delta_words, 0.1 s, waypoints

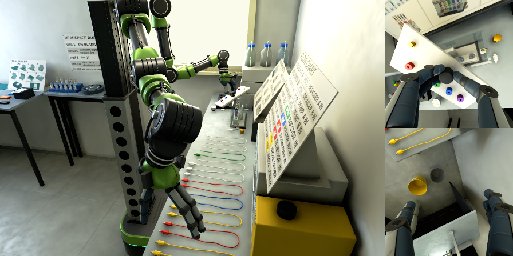R -66 434 381, 13 95 -29, 86 -26 -45, 126, tips 0 -75 146, 12 74 147, -12 74 147. L 237 557 1511, 43 90 9, -50 32 -81, 15, tips 0 15 143, 12 -16 145, -12 -20 146. Base. Camera 757, -2 47 88, 100 3 0

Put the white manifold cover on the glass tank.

R right 0 L right 26 up 4 near 3 tipnear 8 ccw 16 tipleft 10 close 15t500464476i500532482m500537479 B500500500
